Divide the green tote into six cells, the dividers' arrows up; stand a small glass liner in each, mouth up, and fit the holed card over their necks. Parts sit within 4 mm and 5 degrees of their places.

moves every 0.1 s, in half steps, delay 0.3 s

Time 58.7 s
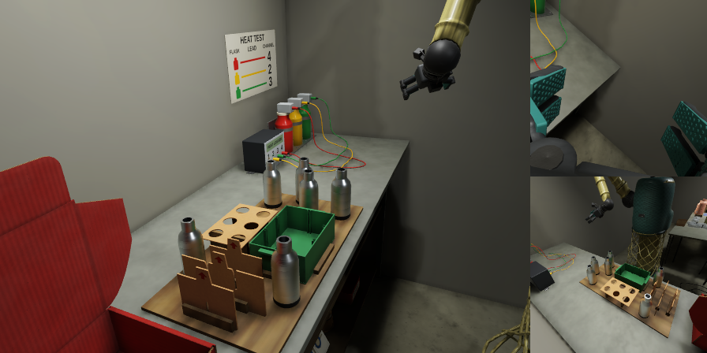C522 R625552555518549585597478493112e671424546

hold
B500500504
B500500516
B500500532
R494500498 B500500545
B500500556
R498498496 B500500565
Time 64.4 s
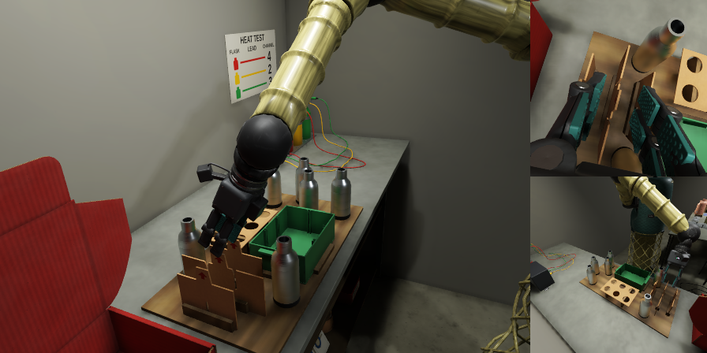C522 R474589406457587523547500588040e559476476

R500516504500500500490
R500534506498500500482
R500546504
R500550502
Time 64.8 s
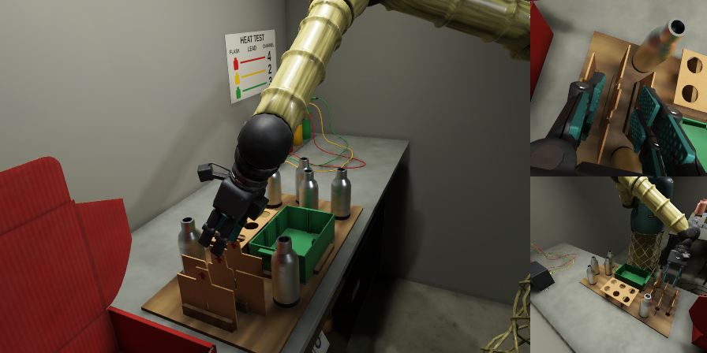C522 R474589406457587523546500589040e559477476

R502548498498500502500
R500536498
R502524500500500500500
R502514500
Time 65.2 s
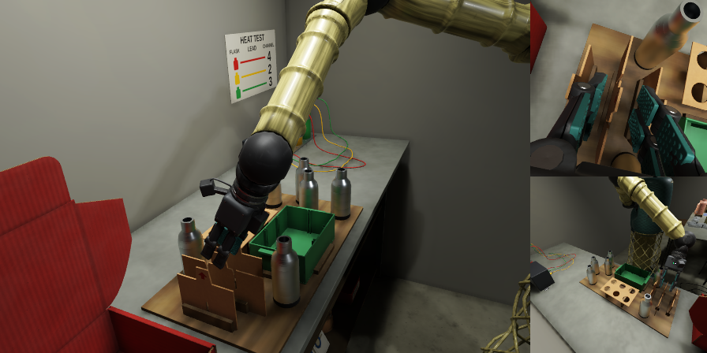C522 R474600406457588522546501589024e556483476

R500504500
hold
R500498500500500500478
hold
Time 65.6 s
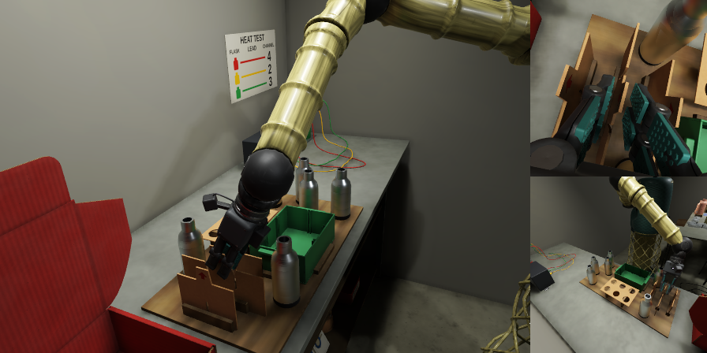C522 R474604406457588521546501589022e556485475

hold
hold
hold
hold
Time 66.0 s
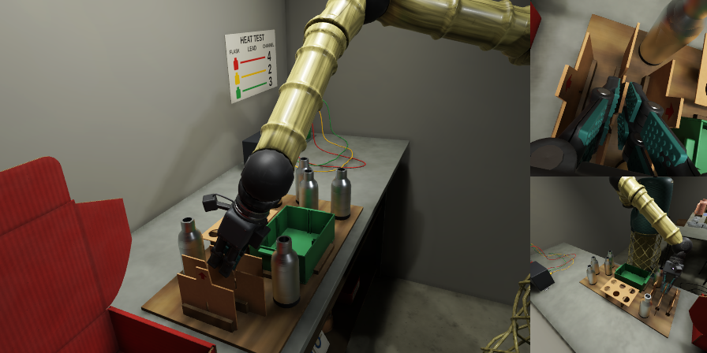C522 R474604406457588521546501589002e556485475

R500482500
R500462500
R502444500
R502434500500496500500
R500418500500488500500
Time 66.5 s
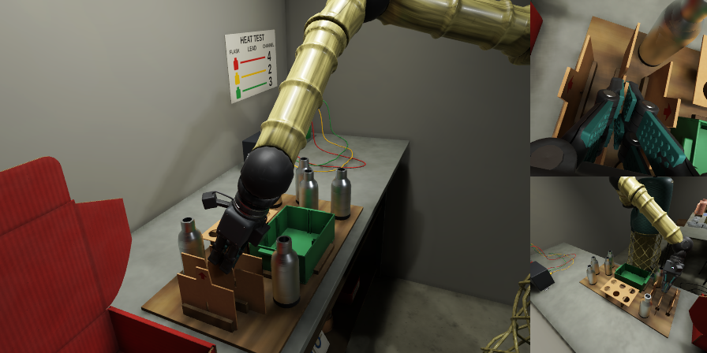C522 R474600406456587521546501589002e557483476

R500408498500478500500
R500410498500470500500
R500422500500466498500
R504434504500464498500
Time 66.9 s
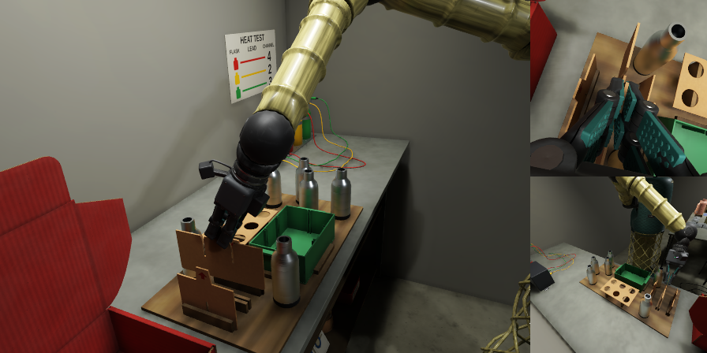C522 R474583406454587517538501593002e561472481

R507438509500464500500
R517444519500466500500
R524448526498466500500
R529460534498466500500
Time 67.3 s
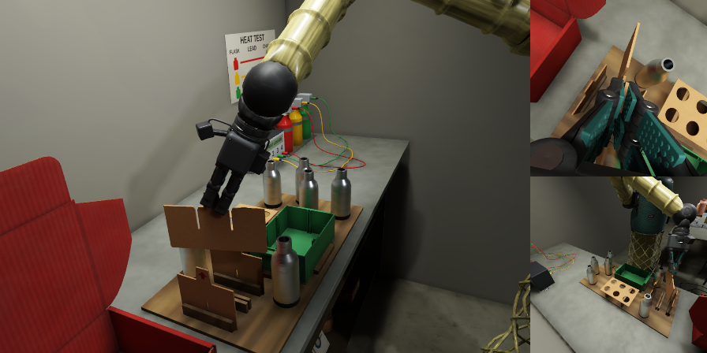C522 R475567407451587505511501599002e566465493

R535472543500466500500
R539482545500466498500
R540490547500464498500
R542496549500464498500
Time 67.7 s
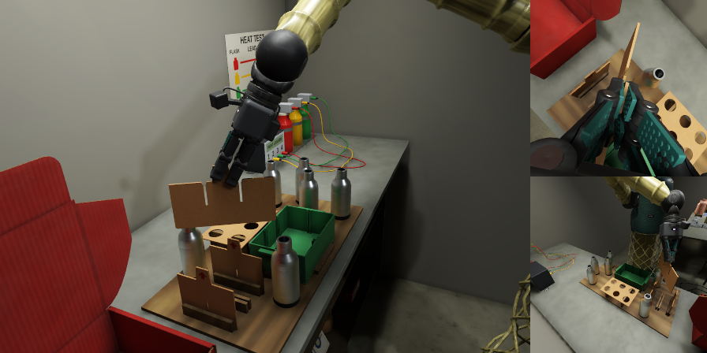C522 R481558415451587492485501599002e574462510

R542500549498464498500
R542504549498464498500
R542510549500464500500
R540514549500466500500
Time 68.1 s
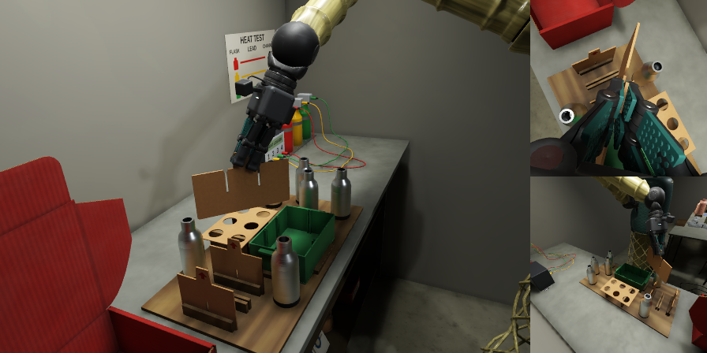C522 R490556426455587479459501591002e582465529

R540518547500466498500
R541524545500464498500
R537532543500464500500
R535542541500464500500
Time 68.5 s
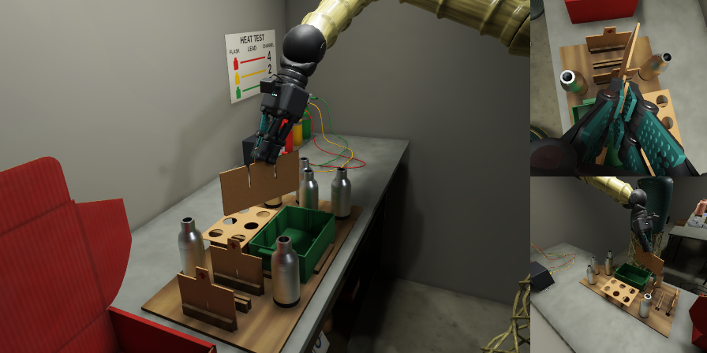C522 R500559437462587468436501577002e590472546

R535552541500466498500
R537564541500470498500
R535574539498476500500
R524566528500486500500
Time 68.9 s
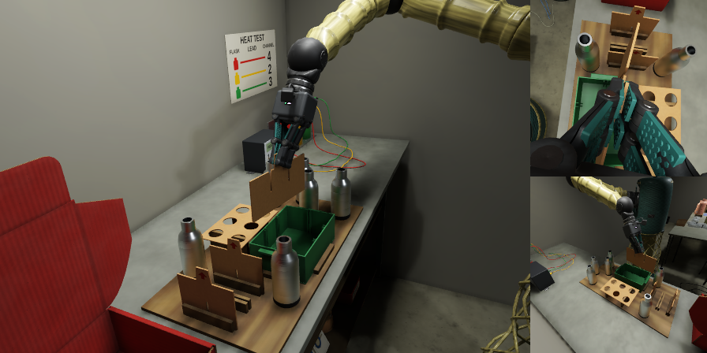C522 R508568446472587459418500557002e597484559

R511548513
R504524500
hold
R500498500500500500500
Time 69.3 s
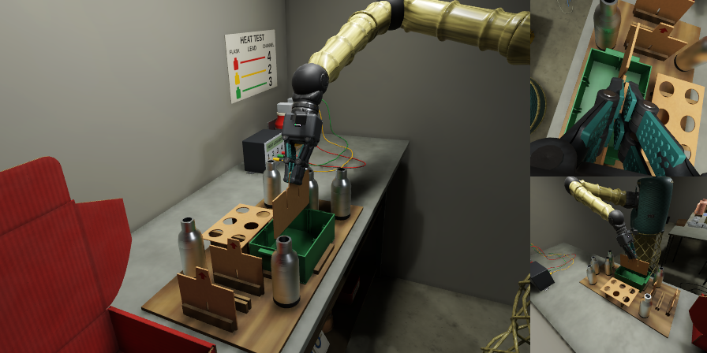C522 R513582453477587456412500547002e600493564

hold
R500500500
hold
hold
